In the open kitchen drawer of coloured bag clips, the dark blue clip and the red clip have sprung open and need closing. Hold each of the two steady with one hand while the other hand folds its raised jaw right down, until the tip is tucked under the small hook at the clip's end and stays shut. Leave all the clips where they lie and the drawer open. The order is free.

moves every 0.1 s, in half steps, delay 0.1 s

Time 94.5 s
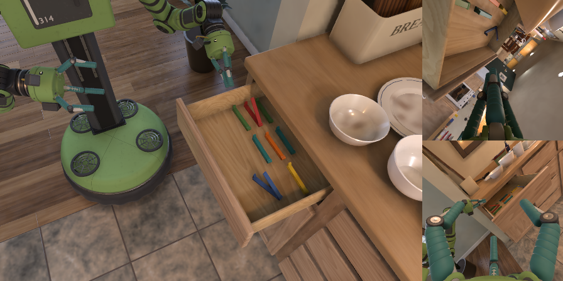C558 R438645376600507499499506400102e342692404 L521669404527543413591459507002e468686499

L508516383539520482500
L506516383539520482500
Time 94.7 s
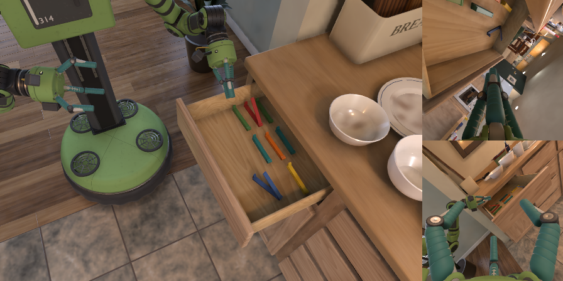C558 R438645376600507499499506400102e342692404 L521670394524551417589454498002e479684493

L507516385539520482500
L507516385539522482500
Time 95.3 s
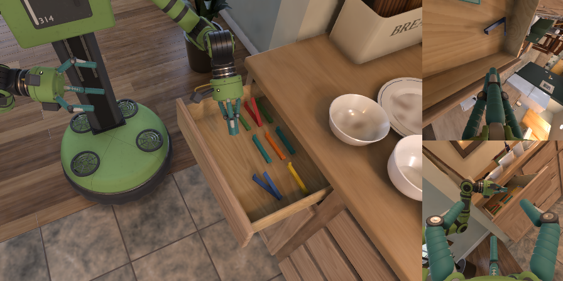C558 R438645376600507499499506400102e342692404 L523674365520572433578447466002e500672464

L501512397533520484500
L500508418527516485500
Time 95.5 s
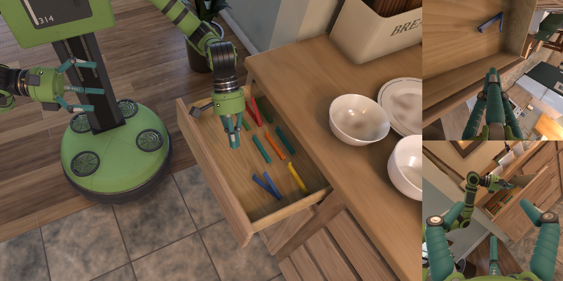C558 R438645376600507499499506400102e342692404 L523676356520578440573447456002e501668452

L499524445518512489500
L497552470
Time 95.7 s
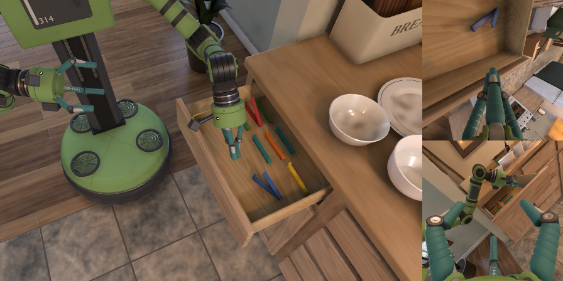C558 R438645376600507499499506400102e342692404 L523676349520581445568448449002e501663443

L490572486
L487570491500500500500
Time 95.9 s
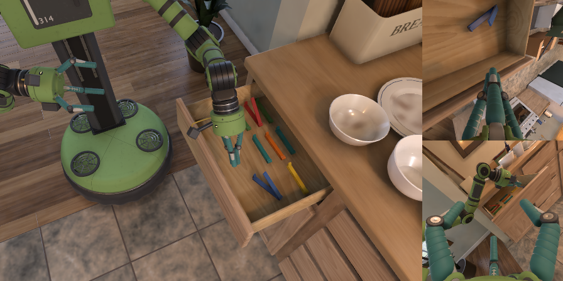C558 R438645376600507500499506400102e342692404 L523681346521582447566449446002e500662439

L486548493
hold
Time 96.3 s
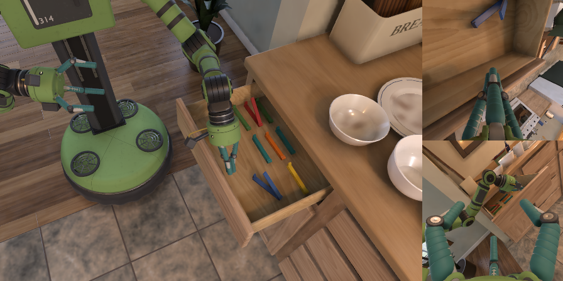C558 R438645376600507500499506400102e342692404 L521688345521582447567448446002e497666440

hold
L486502493
L472504486
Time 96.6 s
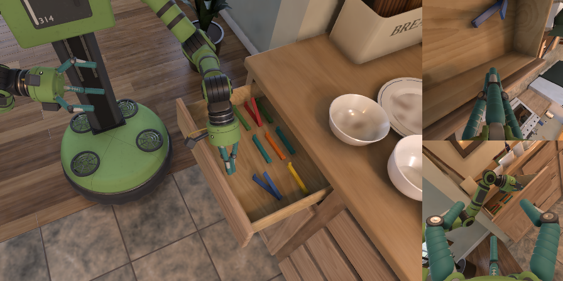C558 R438645376600507500499506400102e342692404 L521689345521582447567448446002e497666440

L453504477e486502483
L441502471
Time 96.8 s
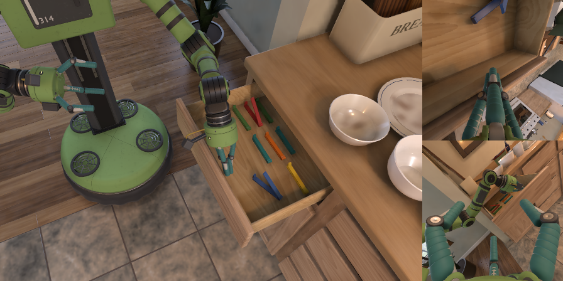C558 R438645376600507500499506400102e342692404 L519689345521582447567448446002e497667439

L416502461
L400502453
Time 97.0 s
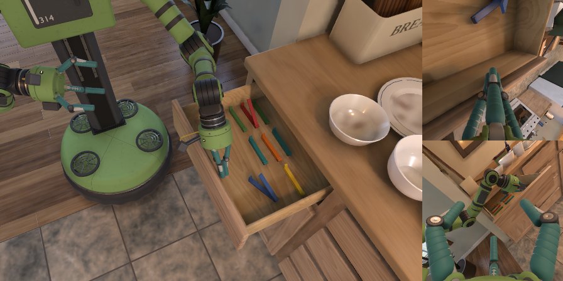C558 R438645376600507500499506400102e342692404 L515689342522582447567448447002e495667438

L388502447
L384502446
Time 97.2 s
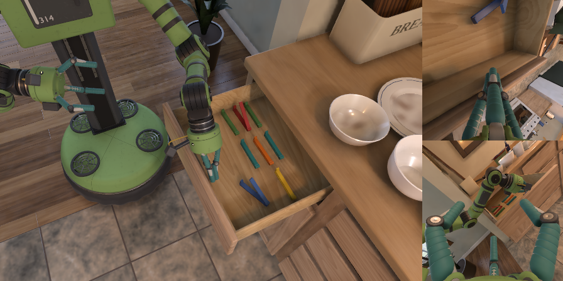C558 R438645376600507500499506400102e342692405 L507689339522582447567448447002e493667435

L386502446e448500447
L386502448e448496447
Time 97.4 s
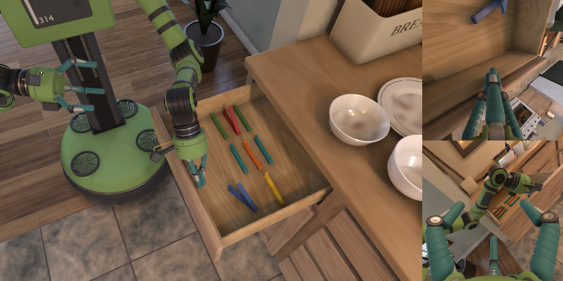C558 R438645376600507500499506400102e342692405 L498689335522582447567448447002e488668431

L393502450e451494450
L403502456
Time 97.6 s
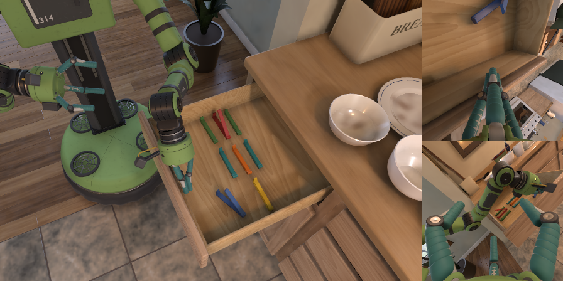C558 R438645376600507500499506400102e342692405 L490689331522582447567448447002e484668426

L422500466
L440500474
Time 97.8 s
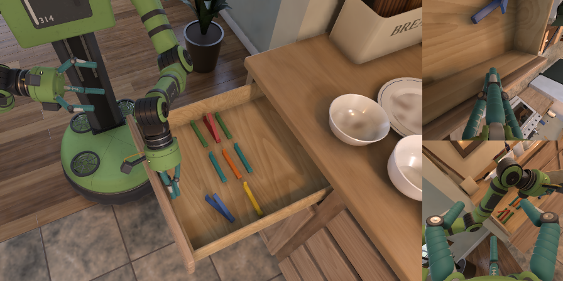C558 R438645376600507500499506400102e342692404 L482689327522582447567448447002e480667422

L463500484
L480498493
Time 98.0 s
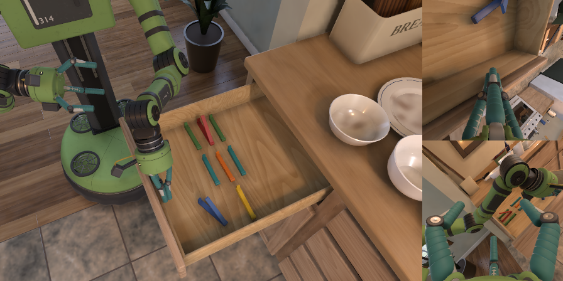C558 R438645376600507500499506400102e342692404 L478689325522582447567448446002e477667420

L500482502
L513462509
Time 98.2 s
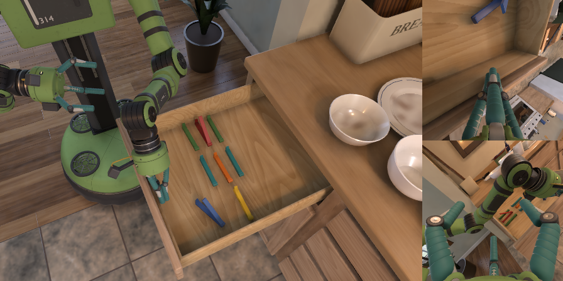C558 R438645376600507500499506400102e342692404 L477689325521582447567448446002e476667419

L519430510
L519414510
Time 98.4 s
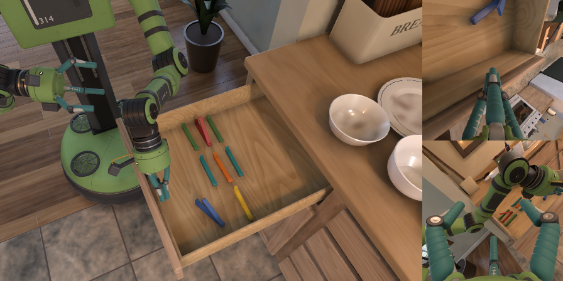C558 R438645376600507500499506400102e342692404 L478686325521582447567448446002e477666419

L514430505
L507458502
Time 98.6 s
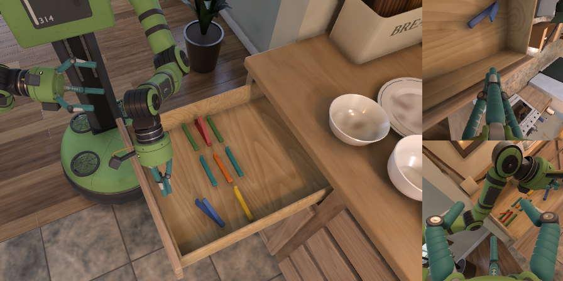C558 R438645376600507500499506400102e342692404 L480678326521582447567448446002e478664418

hold
hold
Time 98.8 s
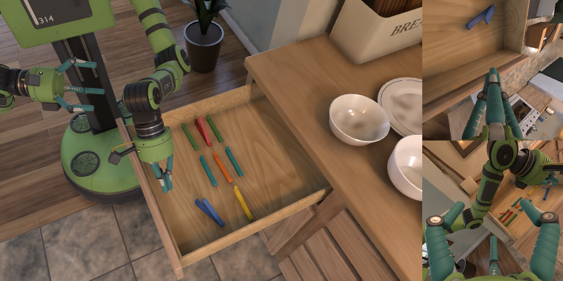C558 R438645376600507500499506400102e342692404 L480675326521582447567449446002e479662417

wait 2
R500498500
Re506508490 L500500500e507502496
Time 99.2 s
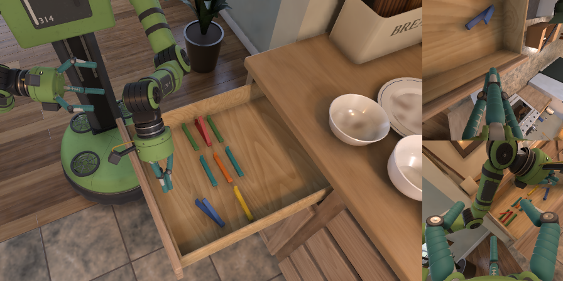C558 R438645376600507500499506400102e342692404 L480675326521582447567449446002e479662417

Re512518483 Le507508494
Re519526475 Le508514490
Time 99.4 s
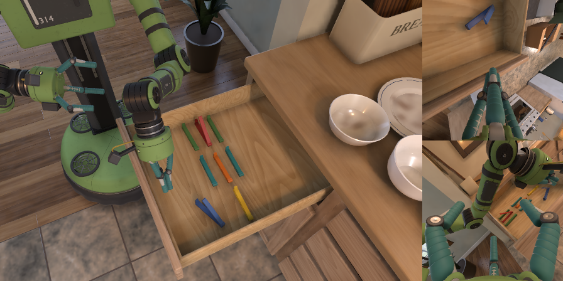C558 R438645376600507500499506400102e342692404 L480675326521582447567449446002e479662417

R500500498e520526472 Le503516489
Re517522477 L500500500
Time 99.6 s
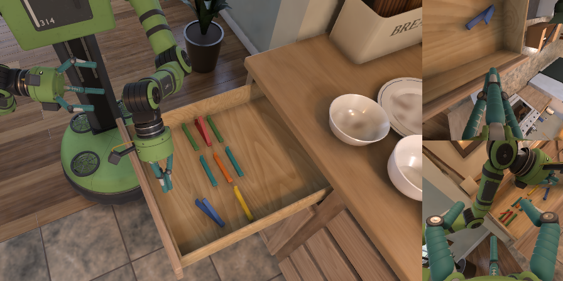C558 R438645376600507500499506400102e344694402 L480675326521582447567449446002e479663416

hold
L500500500
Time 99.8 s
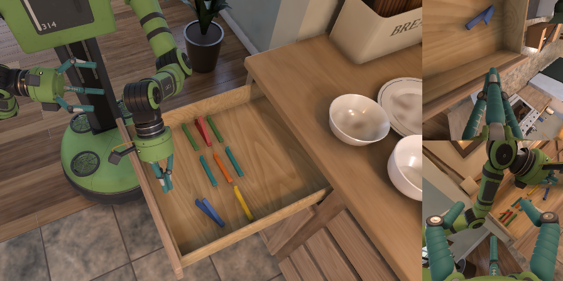C558 R438645376600507500499506400102e345696400 L480675326521582447567449446002e480664415

hold
hold
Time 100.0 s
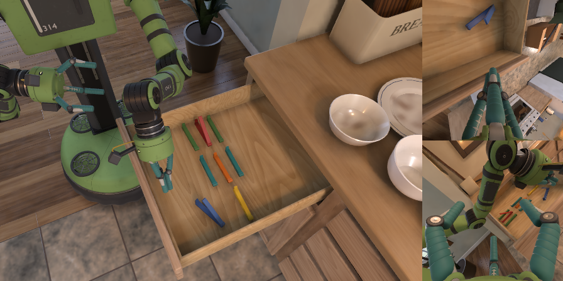C558 R438645376600507500499506400102e346697399 L480675326521582447567449446002e480665415

hold
R523518501495492505460 L509504520502510500500
R548538503488486511460 L520508540504520501500
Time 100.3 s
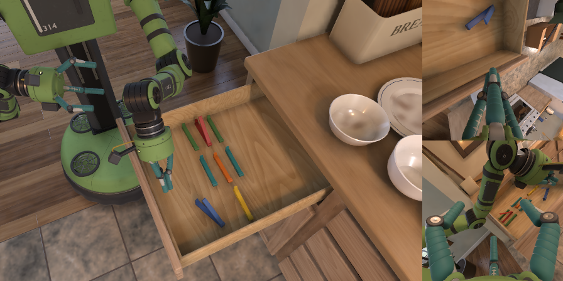C558 R438645376600507500499506400102e346697399 L480675326521582447567449446002e480665415

R574558507482476517460 L537516565506532501500
R590568515477472522460 L546524577507540502500
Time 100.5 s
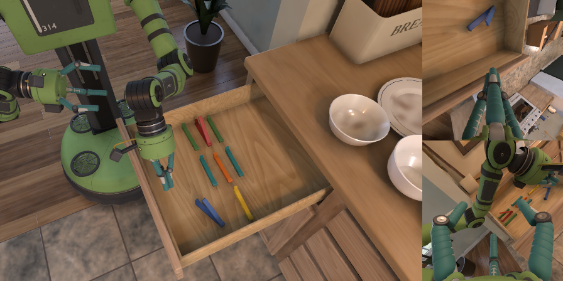C558 R440647376600509503502504400085e347696398 L481675329519583447564449443002e482666417

R595572520473468525460 L553530582509544502500
R597572526471468526460 L555532581509546502500
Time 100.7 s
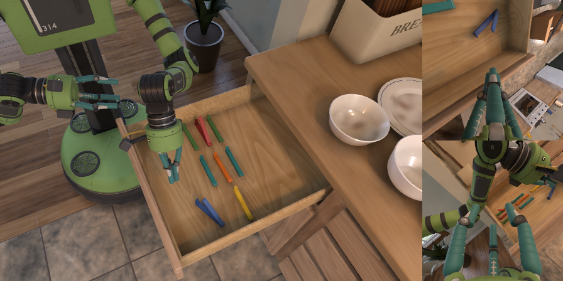C558 R447652377598515509510498401046e349695394 L485677335513584447558450436002e486668422

R595572526471468526470 L557534581508548500500
R597570527471470526500e578468458 L557534581508550500500
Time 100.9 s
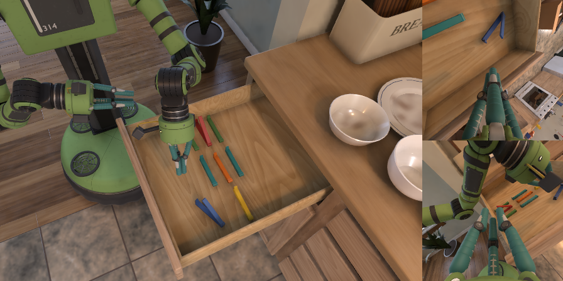C558 R456658379596523517520491402005e354692390 L489680341505585447549452427002e491671429

R599570525472470528500e585462462 L556534583508550500500e553500582
R602570522470470528500e593454467 L554532584506548501500
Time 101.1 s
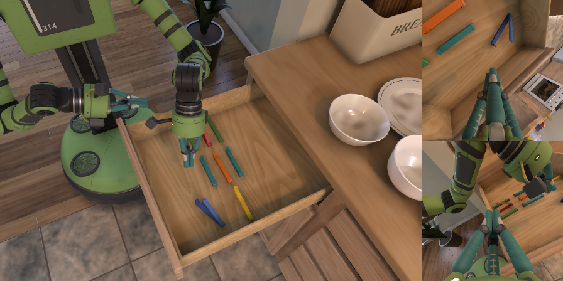C558 R464664381592531523529485405002e360690386 L494682348498586449538453420002e495672436

R603570518470470528500e597446468 L551532588506548501500
R607572515471468526500e603438475 L549532591506548501500
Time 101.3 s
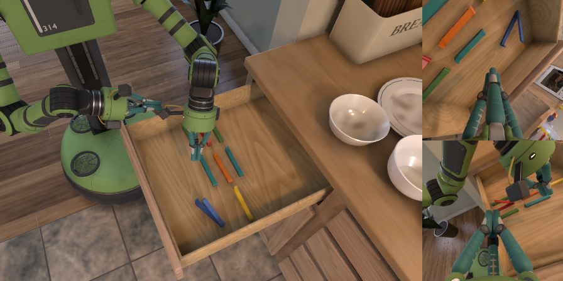C558 R472670383587541528538480410002e367687383 L498685355491587452527455415002e500671442

R608572512471468526500e609430483 L550536593506550501500
R608572511473470525500 L549538591506548501500
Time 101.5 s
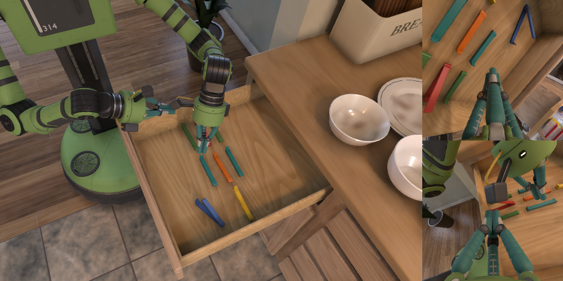C558 R481676384581550532548477415002e376682380 L502688362485588454515456411002e503671449

R591562509476474520500 L542538578504542501500
R567548506482480517500 L531530560504532501500
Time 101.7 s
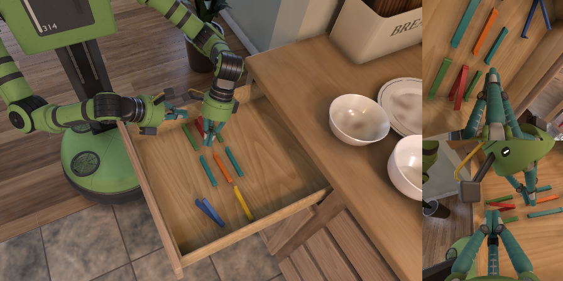C558 R490682385574558536558474422002e385675379 L507691370479588459502458409002e505670455

R540528503 L519518534
L508508517502508500500
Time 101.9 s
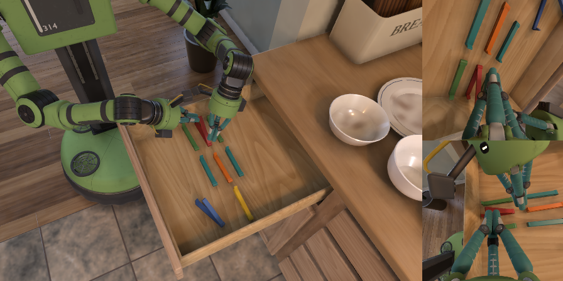C558 R497687386568564537564473428002e392670380 L510694376474589462493459409002e507669460

hold
hold
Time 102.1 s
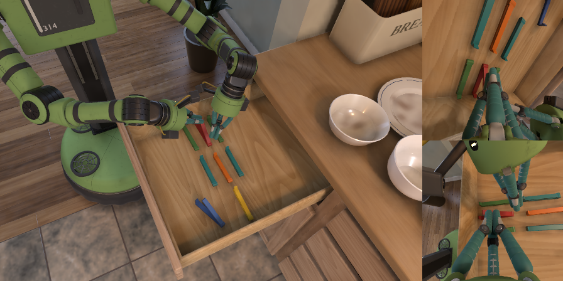C558 R499688386566566537566473430002e395667380 L511695378473589463489459409002e507669461

hold
R505502503 L496514493
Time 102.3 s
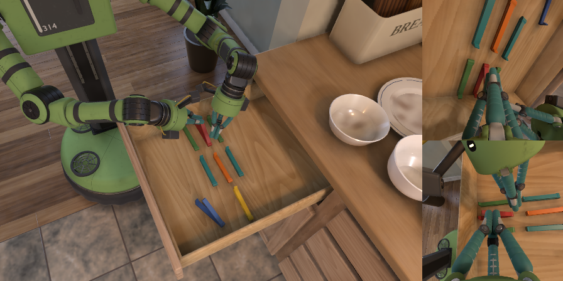C558 R499688386566566537566473430002e395667380 L511695378473589463489459409002e507669461

R508506506 L491526488
R512508507 L488538484
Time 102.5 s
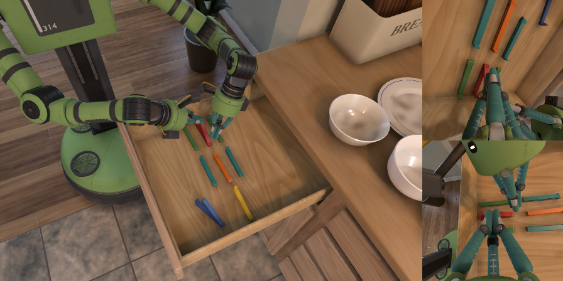C558 R499688386566566537566473430002e395667380 L511696378473589463489459409002e507669461

R512510507 L488540484
R512510507 L491540488
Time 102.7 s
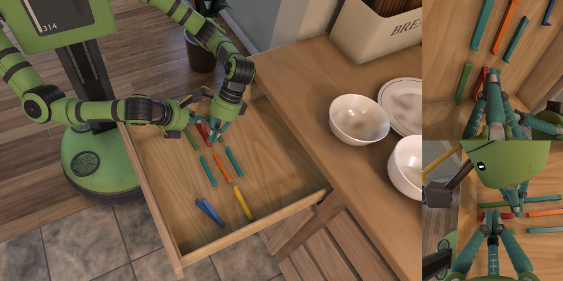C558 R500689386566566537566473430002e396667381 L510699376473589464489460409002e506670460

R512508507 L494538491
R515508509 L497528497
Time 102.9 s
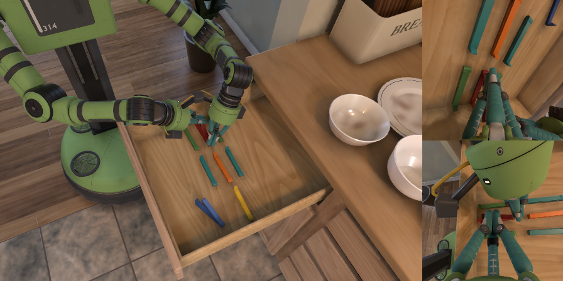C558 R501690387566566537566473430002e397667382 L509702375473589464489460409002e505672460

R512508507 L498518499
R509506504 L500510500
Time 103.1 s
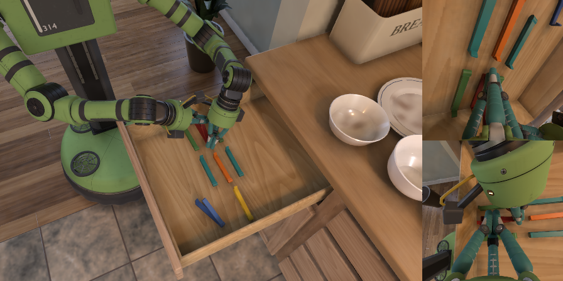C558 R502690388566566537566473430002e398667382 L509705375473589464489459409002e504673460

L500508500
L500510500
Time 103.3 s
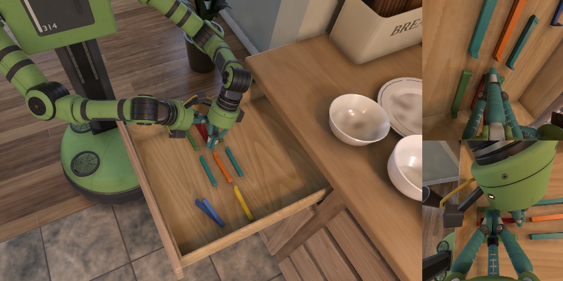C558 R503691388566566537566473430002e399666383 L509705375473589463489459409002e504673460

L500512500
hold
